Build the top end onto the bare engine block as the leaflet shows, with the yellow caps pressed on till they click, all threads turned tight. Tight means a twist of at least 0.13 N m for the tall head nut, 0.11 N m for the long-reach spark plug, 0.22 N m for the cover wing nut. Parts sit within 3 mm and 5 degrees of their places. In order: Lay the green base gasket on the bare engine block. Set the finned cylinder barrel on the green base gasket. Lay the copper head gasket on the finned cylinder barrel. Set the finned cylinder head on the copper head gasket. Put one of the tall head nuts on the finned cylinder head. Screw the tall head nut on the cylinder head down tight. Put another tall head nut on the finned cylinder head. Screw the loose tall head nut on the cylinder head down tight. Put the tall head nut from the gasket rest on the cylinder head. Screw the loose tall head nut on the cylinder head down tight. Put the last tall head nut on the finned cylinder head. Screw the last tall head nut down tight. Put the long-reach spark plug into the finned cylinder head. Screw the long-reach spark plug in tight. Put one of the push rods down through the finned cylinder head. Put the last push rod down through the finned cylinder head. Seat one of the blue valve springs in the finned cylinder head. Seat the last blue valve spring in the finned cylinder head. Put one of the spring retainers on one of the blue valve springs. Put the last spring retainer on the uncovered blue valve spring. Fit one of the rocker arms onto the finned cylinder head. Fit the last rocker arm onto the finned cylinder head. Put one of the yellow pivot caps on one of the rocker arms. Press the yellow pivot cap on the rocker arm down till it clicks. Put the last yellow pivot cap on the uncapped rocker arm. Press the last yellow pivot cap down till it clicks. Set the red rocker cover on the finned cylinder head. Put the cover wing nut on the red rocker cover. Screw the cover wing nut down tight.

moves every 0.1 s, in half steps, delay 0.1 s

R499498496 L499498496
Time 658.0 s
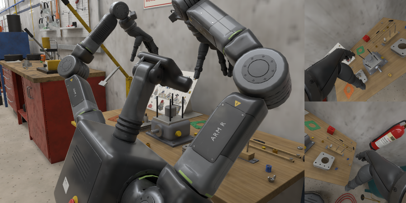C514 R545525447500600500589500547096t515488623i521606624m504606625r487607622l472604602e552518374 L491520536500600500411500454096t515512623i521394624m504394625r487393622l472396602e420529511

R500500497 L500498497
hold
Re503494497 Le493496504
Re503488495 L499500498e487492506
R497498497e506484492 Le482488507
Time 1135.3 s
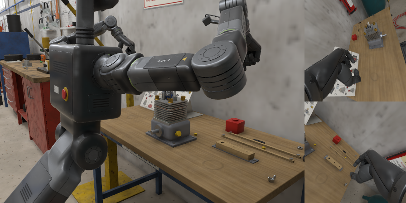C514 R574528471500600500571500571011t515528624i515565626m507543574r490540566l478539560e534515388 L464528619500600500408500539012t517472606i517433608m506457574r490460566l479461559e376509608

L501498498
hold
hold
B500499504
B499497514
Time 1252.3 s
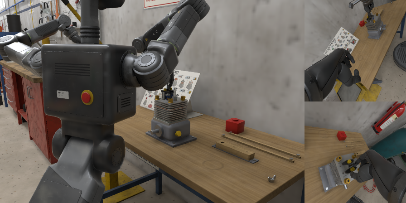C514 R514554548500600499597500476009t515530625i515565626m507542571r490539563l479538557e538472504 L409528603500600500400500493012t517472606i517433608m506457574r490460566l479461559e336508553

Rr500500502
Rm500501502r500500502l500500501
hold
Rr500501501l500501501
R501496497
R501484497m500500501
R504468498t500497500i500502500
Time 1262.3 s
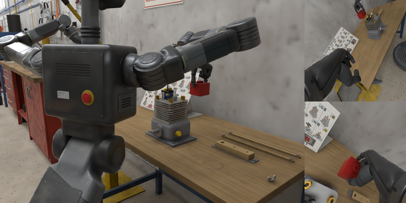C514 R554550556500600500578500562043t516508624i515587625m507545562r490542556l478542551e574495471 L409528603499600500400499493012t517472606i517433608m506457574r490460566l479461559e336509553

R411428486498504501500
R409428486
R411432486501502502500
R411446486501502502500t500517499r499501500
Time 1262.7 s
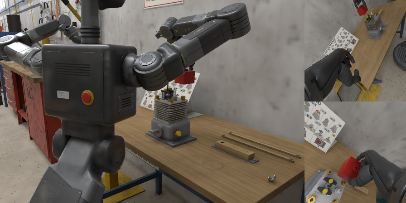C514 R535536553500600500580500560043t516508624i515587625m507545562r490542556l478542551e567484478 L409528603499600500400499493012t517472606i517433608m506457574r490460566l479461559e336509553

R414466484500502500500e452454534
R436496487498502501500
R467522492
R492532497
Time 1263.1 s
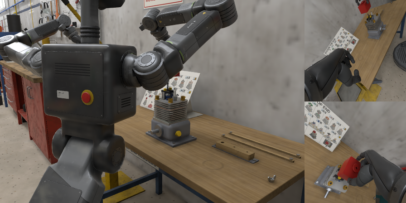C514 R518529550501600500580500559043t515508624i515587625m507545562r490543556l478542551e558476484 L409528603500600500400500493012t517472606i517433608m506457574r490460566l479461559e336508553

hold
hold
hold
hold
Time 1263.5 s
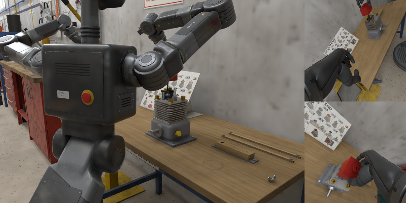C514 R517533550500600499581500559043t515508624i515587625m507545562r489543556l478542551e558477486 L409528603499600500400499493012t517472606i517433608m506457574r490460566l479461559e336508553

R501498497
hold
hold
hold
hold
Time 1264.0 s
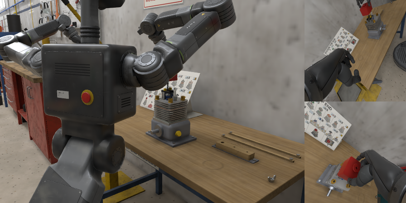C514 R517533550500600499581501559043t515508624i515587625m507545562r489543556l478542551e558477486 L409528603500600500400500493012t517472606i517433608m506457574r490460566l479461559e336508553

R503498496
hold
R504498498
hold
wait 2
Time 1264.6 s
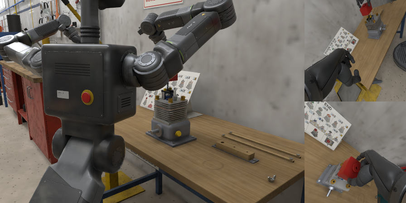C514 R517534550500600499581501559043t515508624i515587625m507545562r489543556l478542551e558477486 L409528603500600500400500493012t517472606i517433608m506457574r490460566l479461559e336508553

R501504497
R503510496500498500500
R503510496
R503506496
R501506497
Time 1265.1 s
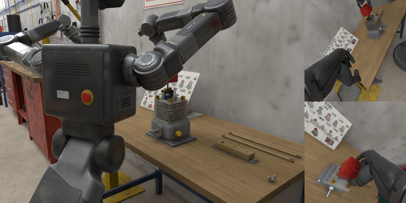C514 R517535550500600499580501560043t515508624i515587625m507545562r489543556l478542551e559478486 L409528603500600500400500493012t517472606i517433608m506457574r490460566l479461559e336508553

R501510497
R501524497
R501540497
R502550499
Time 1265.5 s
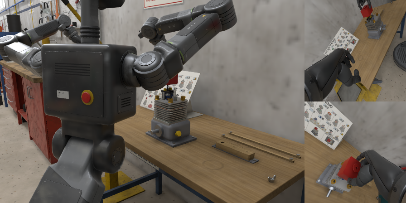C514 R517538550500600499580500560043t515508624i515587625m507545562r489543556l478542551e559479487 L409528603500600500400500493012t517472606i517433608m506457574r490460566l479461559e336508553

R502550499
R501548497e499514516
R501546497
R501540497
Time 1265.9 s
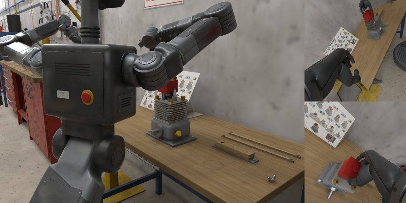C514 R517549550500600499580501560043t515508624i515587625m507545562r489543556l478542551e560483490 L409528603500600500400500493012t517472606i517433608m506457574r490460566l479461559e336508553

R501530497
R501516497
hold
hold
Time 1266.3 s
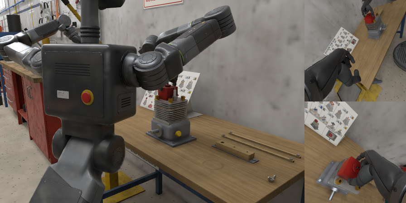C514 R517556550500600499580501560043t515508624i515587625m507545562r489543556l478542551e560486493 L409528603500600500400500493012t517472606i517433608m506457574r490460566l479461559e336508553

hold
R501498497t500514500i501487500
Rt500505500i500495500
Rt500499500i500501500
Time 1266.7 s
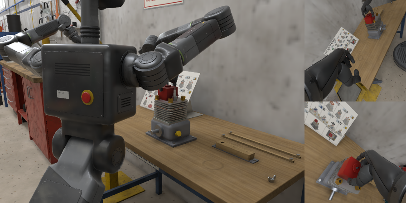C514 R517556550500600499580501560044t515508624i515587626m507545562r489543556l478542551e560486493 L409528603500600500400500493012t517472606i517433608m506457574r490460566l479461559e336508553

Rt500499500i500501500
Rt500498500i500502500
Rt500498500i500502500
Rt500494500i500505500m500500501r500500501l500500501
Rm500499505r500498503l500499504
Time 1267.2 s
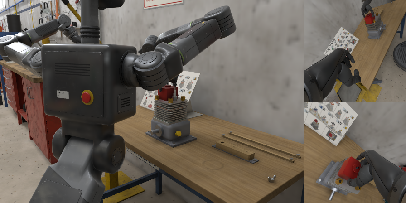C514 R517556550500600499580500560048t515505625i515591625m507545562r489543556l478542551e560486493 L409528603500600500400500493012t517472606i517433608m506457574r490460566l479461559e336508553

Rm500498507r501497504l500499503
Rm500498508r500498507l501498505
Rm500500506l501500503
Rm500500504r500500504l500500503
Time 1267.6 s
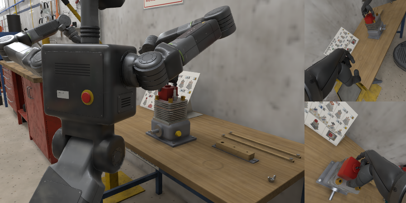C514 R517556550500600499580501560054t515500625i515594625m507543570r490540562l478540556e560486493 L409528603500600500400500493012t517472606i517433608m506457574r490460566l479461559e336508553

Rm500501503r500500502l500500502
Rr500500502
hold
Rl501500501
R501486497
R501460497
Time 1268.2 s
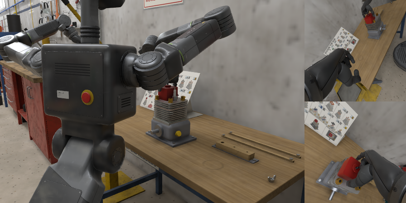C514 R517556550500600499580501560054t515500625i515594625m507544574r490540566l478540558e560486493 L409528603500600500400500493012t517472606i517433608m506457574r490460566l479461559e336508553

R501436497l500499501
R501426497
R502426499
R502428499e489468478
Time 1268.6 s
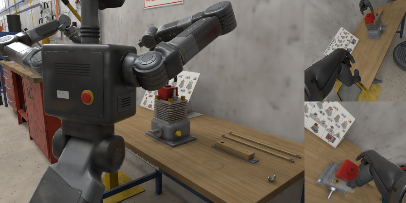C514 R517544550500600499580500560054t515500625i515594625m507544574r490540566l478539560e560481488 L409528603500600500400500493012t517472606i517433608m506457574r490460566l479461559e336508553

R515432490t500504500i500495500
R541438474t500510500i500490500
R569456455t500511500i500489500
R589476441t500511500i500489500
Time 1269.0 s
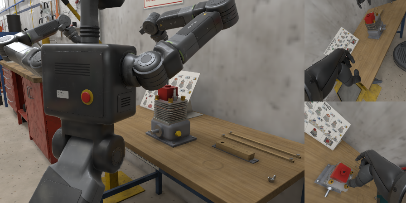C514 R520532548500600499580500560048t515504625i515589626m507544574r490540566l478539560e561478482 L409528603500600500400500493012t517472606i517433608m506457574r490460566l479461559e336508553

R598490437t500510500i500488500
R598496437t500510500i500488500e545548396
R598496437t500509500i500493500e536552396
R598496437t500508500i500494500
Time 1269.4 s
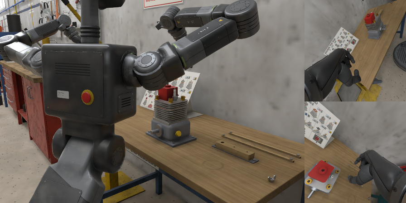C514 R539529536499600500580501560027t515517625i515574626m507544574r490540566l478539560e571486461 L409528602500600500400500493012t517472606i517433608m506457574r490460566l479461559e336508553

R596496436t501502499i501494499
R596498433499502498500i500498500
R596498431501506497500t500501500i500498500
R590498425500510500500t500508499i501493499m500500498r500500499l501501499
